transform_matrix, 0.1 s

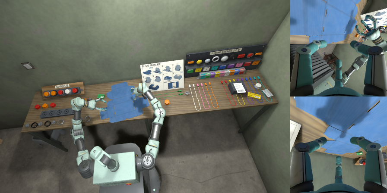R 717 -140 932, 32 40 -86, -30 90 31, 70, tips 0 -43 147, 37 21 147, -37 21 147. L 571 142 1016, 10 -74 -66, 82 -31 47, 70, tips 0 43 147, 37 -21 147, -37 -21 147. Base. Camera -188 -295 2238, 55 4 -83, -9 -99 -10
right matrix: -0.901 -0.298 0.316 0.717 -0.157 0.901 0.403 -0.140 -0.405 0.314 -0.859 0.932; gripper: 0.070; thumb: 0.000 -0.043 0.147; index: 0.037 0.021 0.147; middle: -0.037 0.021 0.147
left matrix: 0.557 0.824 0.102 0.571 0.595 -0.310 -0.742 0.142 -0.579 0.474 -0.663 1.016; gripper: 0.070; thumb: 0.000 0.043 0.147; index: 0.037 -0.021 0.147; middle: -0.037 -0.021 0.147
base: 0.000 0.000 0.000

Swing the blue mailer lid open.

right matrix: -0.901 -0.298 0.316 0.717 -0.157 0.902 0.403 -0.140 -0.405 0.313 -0.859 0.932; middle: -0.037 0.022 0.147
left matrix: 0.485 0.836 0.257 0.615 0.806 -0.314 -0.501 0.127 -0.338 0.451 -0.826 0.994; index: 0.038 -0.021 0.147; middle: -0.037 -0.022 0.147
